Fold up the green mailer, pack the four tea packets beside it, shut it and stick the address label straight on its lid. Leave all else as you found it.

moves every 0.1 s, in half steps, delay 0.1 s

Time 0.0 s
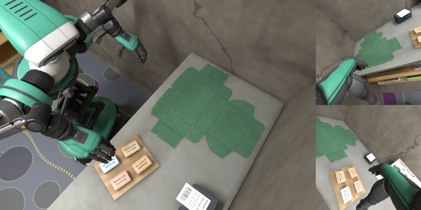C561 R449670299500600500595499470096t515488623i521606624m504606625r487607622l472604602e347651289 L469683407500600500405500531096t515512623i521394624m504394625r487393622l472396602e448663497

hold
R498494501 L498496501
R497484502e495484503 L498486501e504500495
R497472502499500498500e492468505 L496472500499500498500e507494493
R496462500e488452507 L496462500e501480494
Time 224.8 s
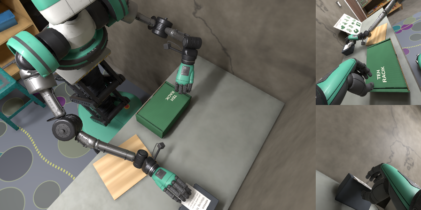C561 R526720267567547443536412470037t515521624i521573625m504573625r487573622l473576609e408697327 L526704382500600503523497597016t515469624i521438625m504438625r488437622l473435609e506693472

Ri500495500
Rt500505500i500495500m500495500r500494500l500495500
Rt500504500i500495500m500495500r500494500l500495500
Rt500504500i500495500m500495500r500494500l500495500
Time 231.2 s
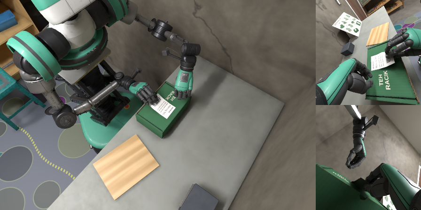C561 R497715370568540439532408476000t515541624i521552626m504552625r488548621l472548609e389721351 L524707375500600504522496597004t515461623i521443625m504441625r488441622l473439609e506694466

Lt499506502m500500501
Rt501505498i500496498m500499499 L495502494
R500498500t500501500i500499500m500499500 L484506479
R499496498t500499500i500501500m500501500r500501500l500501500 L472510463502498499500
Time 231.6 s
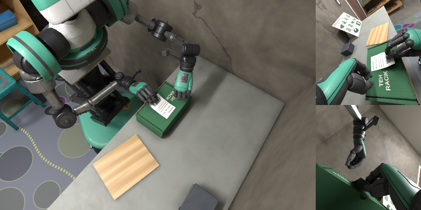C561 R497715370568540439532408476000t515541624i521552626m504553625r488548621l472548609e389721351 L524707374500600504522496597008t515464624i521442625m504441625r488441622l473439609e506694466

R499496498t500498500i500502500m500502500r500502500l500502500 L460514450
Rt500500499i500501500m500501500r500501500l500501500 L457516447
R500496500t500499500i500501500m500502500r500502500l500502500 L460516450499500498500
Rt500495500i500505500m500505500r500506500l500505500 L468512461
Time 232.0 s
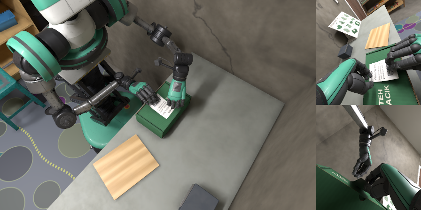C561 R497714370568540439532409476000t515539624i521554626m504554625r488550621l472550609e389721351 L515711364501600505522495598008t515465624i521442625m504441625r488441622l473439609e504695459

Rt500487500i500514500m500510500r500510500l499515501 L479508476
Rt500486500i500512500l500514500 L492512489
Rt500487500i500507500r500509500l500509500 L498524497
Rt500492500r500507500l501506499 L500532500
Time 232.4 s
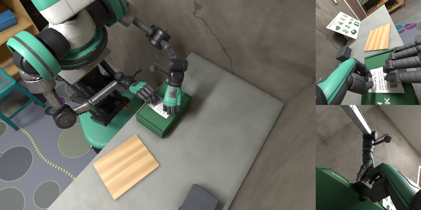C561 R497714370568540439532408476022t515527624i521565626m504563625r488559621l472563610e389721351 L512713359501600504522496598008t515465624i521442625m504441625r488441622l473439609e503697455

Rm500501500 L500532500
R498500501
Rt500497501 L501504504i500499501
Rt499498501 L499490506i500498501m500498501
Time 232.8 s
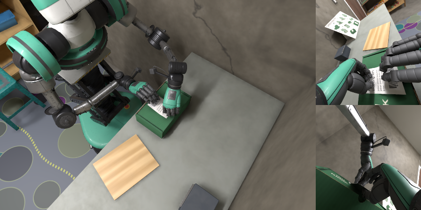C561 R497714370568540439532408476026t516524624i521565626m504564625r488565621l473568609e389720351 L512717359501600503522497598007t515465624i521443624m504443624r488441622l473439609e502698456

Rt499499501 L493476508i500498501
L484474512
Rt500500501 L472490519i500500501
L472510519i500501500
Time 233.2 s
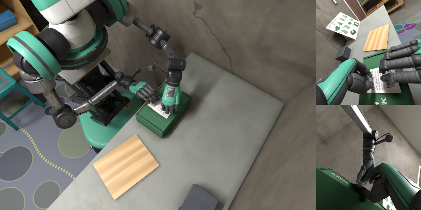C561 R497714370568540439532409475025t515525625i521565626m504565625r488565621l473568609e389721351 L509713361501600504522496598009t515465624i521441626m504441625r488441622l473439609e502698457

Rt500501500 L484522512
L496526505
Rt500502499 L498526501
R495498504 L500522500i500498500
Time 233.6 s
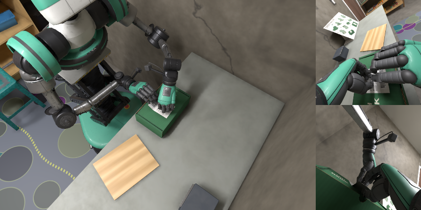C561 R497714370568540439532409476025t516525625i521565626m504565625r488565621l473568609e389721351 L506717363501600503522497598007t515465624i521444625m504442625r488441622l473439609e501700460

R489498508t499503499 Li500497501m500499501
R482498513t498504499 Li500496501
R477498520501500502500
R472496523t497504498 Li500495502m500497502
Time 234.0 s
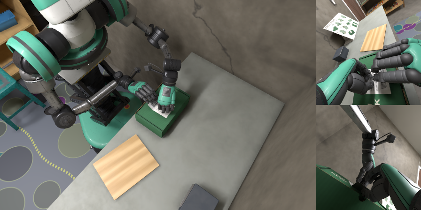C561 R495714371568540439532408476024t516526625i521565626m504565625r488565621l473568609e388721351 L506717363501600503522497598007t516466624i521445624m504443624r488441622l473439609e501700460

R474498519t498502499 Li500494502
R486500511t500501500 Lt498499500
Rt501500501 Li501493502m499496502
hold
